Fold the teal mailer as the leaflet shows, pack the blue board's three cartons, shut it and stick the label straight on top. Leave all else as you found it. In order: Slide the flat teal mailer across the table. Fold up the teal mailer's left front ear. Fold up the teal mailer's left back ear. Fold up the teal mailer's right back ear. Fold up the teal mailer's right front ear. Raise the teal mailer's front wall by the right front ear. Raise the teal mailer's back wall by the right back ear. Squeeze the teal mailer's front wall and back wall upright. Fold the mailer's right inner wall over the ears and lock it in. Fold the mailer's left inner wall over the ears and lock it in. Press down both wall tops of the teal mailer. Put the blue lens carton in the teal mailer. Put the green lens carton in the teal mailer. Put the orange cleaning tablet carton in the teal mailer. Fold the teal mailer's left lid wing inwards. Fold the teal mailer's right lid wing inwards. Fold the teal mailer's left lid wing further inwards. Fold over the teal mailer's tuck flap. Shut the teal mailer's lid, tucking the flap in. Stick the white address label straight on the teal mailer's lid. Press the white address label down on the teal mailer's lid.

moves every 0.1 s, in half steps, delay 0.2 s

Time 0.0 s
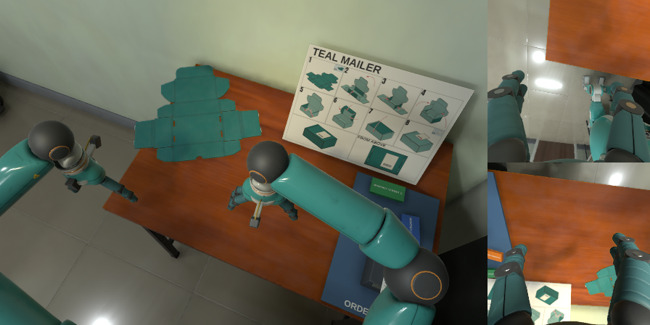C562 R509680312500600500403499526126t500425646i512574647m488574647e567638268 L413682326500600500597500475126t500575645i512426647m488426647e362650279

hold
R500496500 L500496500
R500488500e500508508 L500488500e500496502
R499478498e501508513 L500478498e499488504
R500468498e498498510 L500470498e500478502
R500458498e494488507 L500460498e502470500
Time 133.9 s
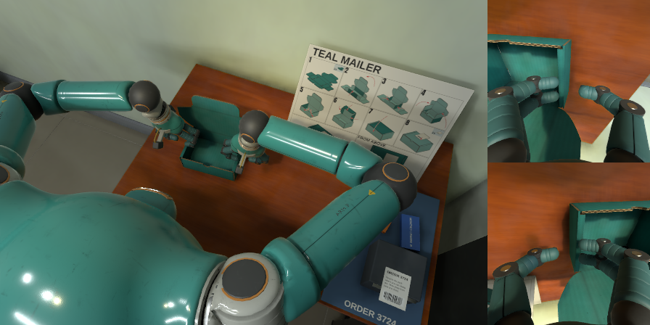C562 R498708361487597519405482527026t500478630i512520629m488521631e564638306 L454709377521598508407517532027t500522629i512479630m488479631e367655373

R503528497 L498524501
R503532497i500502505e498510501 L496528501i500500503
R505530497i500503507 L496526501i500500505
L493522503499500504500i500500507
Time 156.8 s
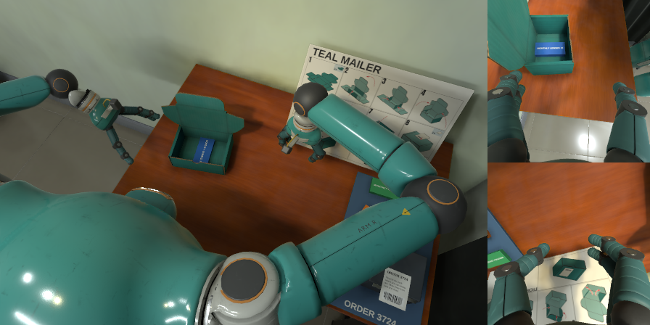C562 R540693357504600505426500568059t500462645i512537647m488537646e576623288 L427695373567571477467500405126t500578644i512423645m488424645e325643348

R570500479500538498500e510486465
R569500477500538500500e508484467
R569500477500538500500
R569500477500538500500
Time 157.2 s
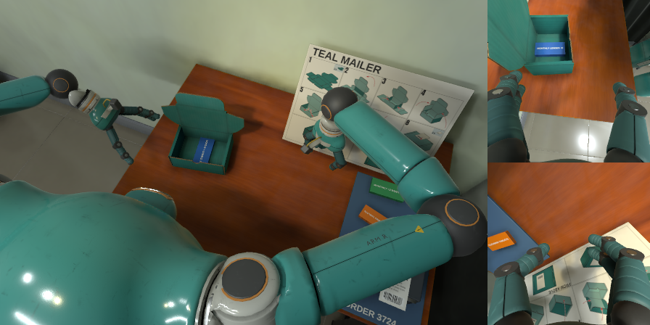C562 R556693353506600504449500586059t500461645i512537647m488537646e578621280 L427695373567571477467500405126t500578644i512423645m488424645e325643348

R569502479498538500500
R570498479500538500500
R569498477500536498500
R569500477500536498500
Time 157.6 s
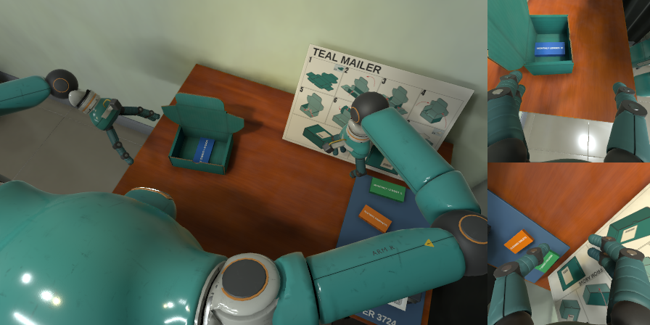C562 R571693348506600501475500597059t500461645i512537647m488537646e579619274 L427695373567571477467500405126t500578644i512423645m488424645e325643348

R569500479500538500500
R569500479500538500500
R569500479500538498500
R569498479500538498500
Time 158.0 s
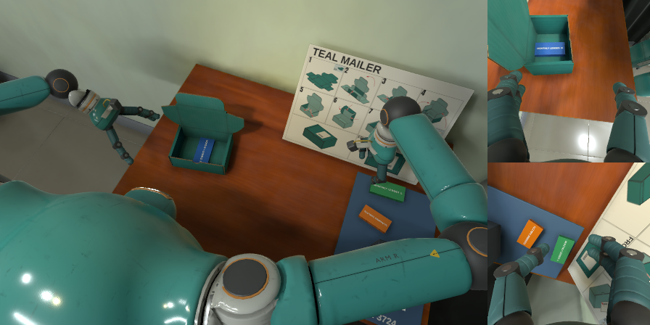C562 R586693344507600500503500600059t500461645i512537647m488537646e580619270 L427695373567571477467500405126t500578644i512423645m488424645e325643348

R567498478500536500500
R562500479500532500500e500496500
R538502486500520500500
R513500497
